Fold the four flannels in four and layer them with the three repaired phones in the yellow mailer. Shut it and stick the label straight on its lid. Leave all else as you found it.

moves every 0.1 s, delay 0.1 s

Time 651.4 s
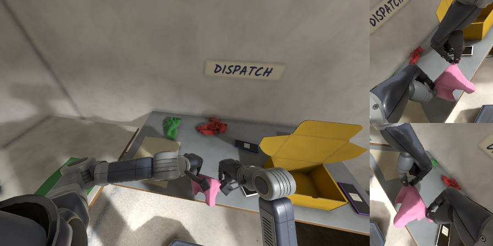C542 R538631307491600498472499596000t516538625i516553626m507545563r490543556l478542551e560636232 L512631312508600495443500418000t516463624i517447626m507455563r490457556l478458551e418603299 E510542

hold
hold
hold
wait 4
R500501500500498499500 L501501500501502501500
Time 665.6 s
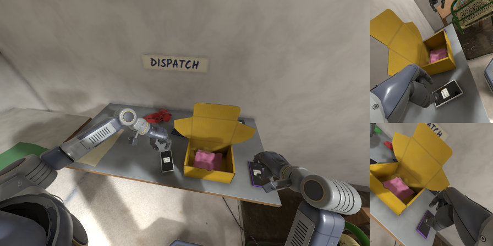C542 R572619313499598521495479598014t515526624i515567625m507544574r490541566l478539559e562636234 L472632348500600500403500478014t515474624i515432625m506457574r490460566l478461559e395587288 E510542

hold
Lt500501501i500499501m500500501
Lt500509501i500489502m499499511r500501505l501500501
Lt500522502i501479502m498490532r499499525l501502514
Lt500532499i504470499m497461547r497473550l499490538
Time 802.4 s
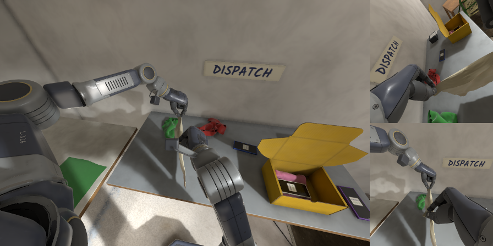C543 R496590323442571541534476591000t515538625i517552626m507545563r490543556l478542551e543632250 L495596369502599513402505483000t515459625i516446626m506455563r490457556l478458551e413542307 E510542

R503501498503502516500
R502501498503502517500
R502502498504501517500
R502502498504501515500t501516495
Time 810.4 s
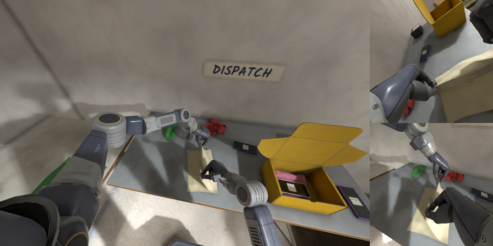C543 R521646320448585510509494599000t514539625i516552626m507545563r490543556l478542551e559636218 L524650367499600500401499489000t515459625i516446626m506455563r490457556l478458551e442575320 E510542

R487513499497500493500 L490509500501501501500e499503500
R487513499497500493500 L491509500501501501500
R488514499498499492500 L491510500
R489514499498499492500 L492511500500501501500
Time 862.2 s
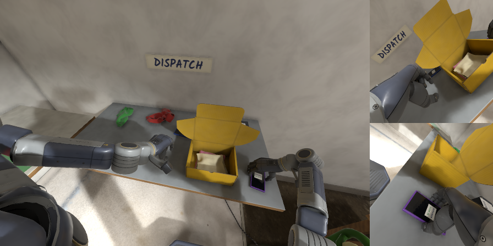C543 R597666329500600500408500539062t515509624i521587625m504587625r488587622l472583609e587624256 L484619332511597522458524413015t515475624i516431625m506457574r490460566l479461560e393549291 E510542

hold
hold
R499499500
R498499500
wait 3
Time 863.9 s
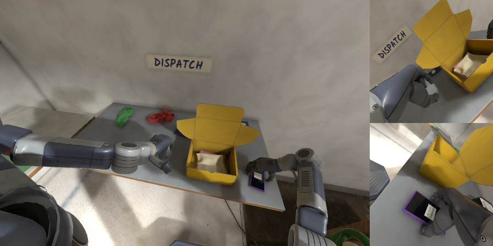C543 R596666329500600500408500539082t515498624i521595625m504595625r488595622l472594607e587624256 L484619332511597522458524413015t515475624i516431625m506457574r490460566l479461560e393549291 E510542

Rt500501500
hold
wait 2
R500492499
R500484499
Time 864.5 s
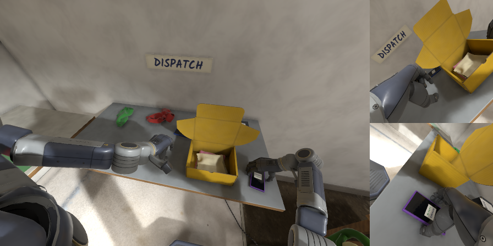C543 R596666329500600500408500539080t515499624i521595625m504595625r488595622l472596607e587624256 L484619332511597522458524413015t515475624i516431625m506457574r490460566l479461560e393549291 E510542

R500477499e507495502
R500472499
R499469499500502500500
R498468499500506500500
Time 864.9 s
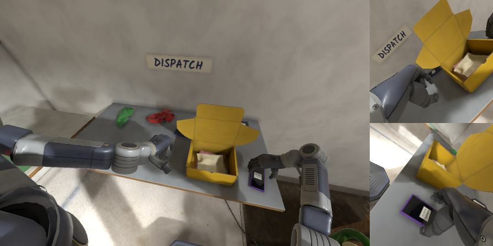C543 R596655329500600500408500539080t515499624i521595625m504595625r488595622l472596607e590623257 L484619332511597522458524413015t515475624i516431625m506457574r490460566l479461560e393549291 E510542

R494470498500510501500
R490472496500513501500
R486473496500514500500
R483475496500514500500
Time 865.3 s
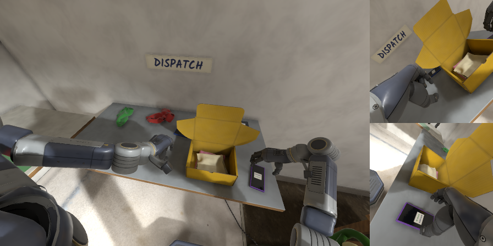C543 R594644328500600500414500551080t515499624i521595625m504595625r488595622l472596607e588623256 L484619332511597522458524413015t515475624i516431625m506457574r490460566l479461560e393549291 E510542

R480479495500514500500
R480482495500515500500
R481485497500515501500
R480488497500514503500
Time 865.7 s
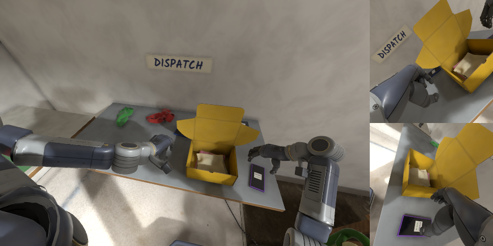C543 R586634327500600500428500569080t515499624i521595625m504595625r488595622l472596607e584627254 L484619332511597522458524413015t515475624i516431625m506457574r490460566l479461560e393549291 E510542

R479490497500514503500
R478490498500514503500
R476491498500513503500
R476493498500513503500
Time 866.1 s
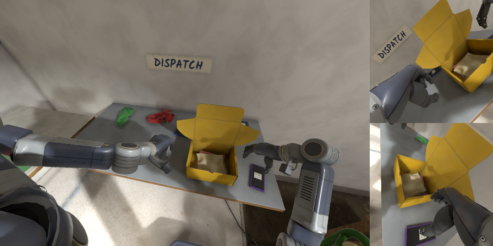C543 R577629326496600501445497583080t515499624i521595625m504595625r488595622l472596607e578629252 L484619332511597522458524413015t515475624i516431625m506457574r490460566l479461560e393549291 E510542

R477495498500513503500
R478496499501511502500
R482497499501508502500
R488499499500506501500
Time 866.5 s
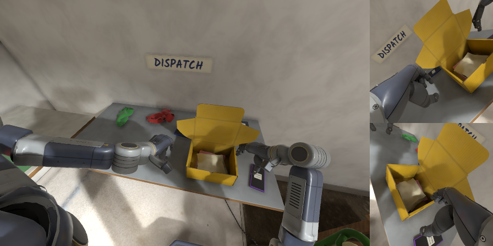C542 R565627326492600503463495593080t515499624i521595625m504595625r488595622l472596607e572632249 L484619332511597522458524413015t515475624i516431625m506457574r490460566l479461560e393549291 E510542

R494500499500503501500
hold
R500499499500500500500
hold
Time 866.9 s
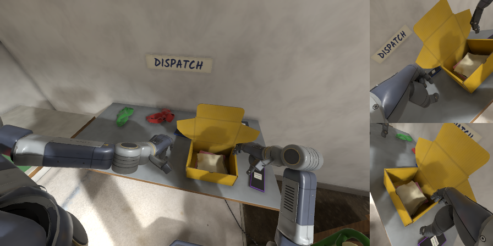C542 R563627326491600503467494594080t515499624i521595625m504595625r488595622l472596607e571632248 L484619332511597522458524413015t515475624i516431625m506457574r490460566l479461560e393549291 E510542

hold
Rt500499500i499501500m500494499r500498500
Rt500495500i498505500m500473491r500482497l501492503
Rt500491500i496509499m501458474r501457482l504466501
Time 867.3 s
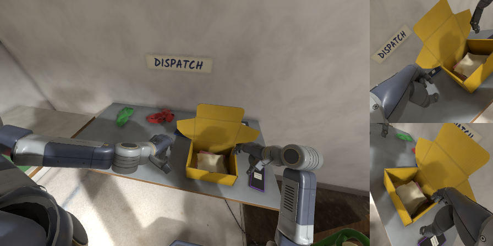C542 R563627326492600503467495594078t515498624i520597625m504586624r488590622l472595607e571632248 L484619332511597522458524413015t515475624i516431625m506457574r490460566l479461560e393549291 E510542

Rt500490499i495509498m502460458r502450458l508445481
Rm501475459r502466451l506453456
Rm500491479r502486466l503478453
Rm501498493
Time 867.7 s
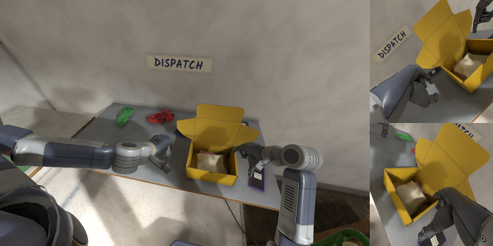C542 R563627326492600503467495594071t515488623i515605624m506544578r490541573l479537570e571632248 L484619332511597522458524413015t515475624i516431625m506457574r490460566l479461560e393549291 E510542

Rm501499496r500500497
Rr500500495l500500497
hold
Rr500500498
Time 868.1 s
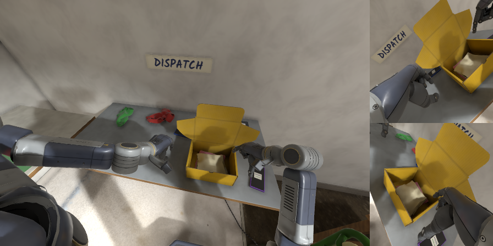C542 R563627326492600503467495594072t515488623i515605623m507544575r490540568l478539560e571632248 L484619332511597522458524413015t515475624i516431625m506457574r490460566l479461560e393549291 E510542

Rr500500499
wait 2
R499500500t500505501i500488502 L503500500t499504500i499496500
R498500501500501500500t500511501i500482502 L507500501499501500500
R496500502t500511501i500483501 L510500503497501499500t500504500
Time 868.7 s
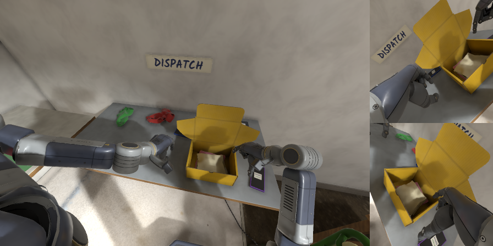C542 R562627326492600503467495594066t515491624i515599625m507543574r490540566l478539560e571632248 L485619332511597521458524413018t515476624i515430625m506457574r490460566l479461560e393549292 E510542

R495500503t500513500i500487500 L513500505497501499500i500499500
R494500503500501500500t500512500i500488500 L516501506497502499500
R493500504t500512500i500487500 L518502506496503498500
R492501505500501500500t500513500i500490500 L519503507495503498500e515496514
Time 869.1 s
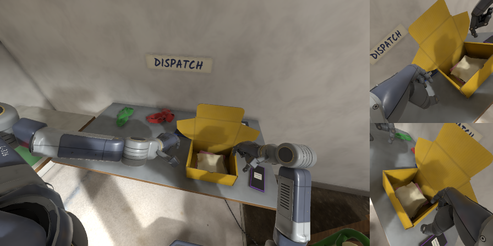C543 R560627328492600502468495595041t515506624i515580625m507543574r490540566l478539560e571632249 L491620334513598516456520413021t515479624i515428625m506457574r490460566l479461560e397549296 E510542

R492502505t500511500i500495500 L519504507495502498500e517496515
R492502506499501500500t500505500i500499500 L520504507495502499500
R492501506499502500500t500503500i500493499m500500499r500500499l501500499 L520505507495503498500
R493502506i500499500m499500500r500501500l501500500 L519506507495503498500
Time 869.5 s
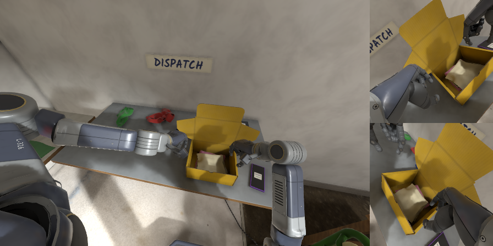C543 R556628331492600501470496595026t515517624i515572625m507543574r490540566l478539560e571631251 L501622338516598506452514413021t515479624i515428625m506457574r490460566l479461560e406547304 E510542

R493502506500501500500t500504500 L518507506495503498500
R492503506500501500500t501510499i501493499m500500499r500500499l500500499 L518507506496502498500
R493503506t500503500i500501500m500501500r500499500l500501500 L519507506496502498500e518502512
R493504507500501500500l500501500 L519508506496501499500
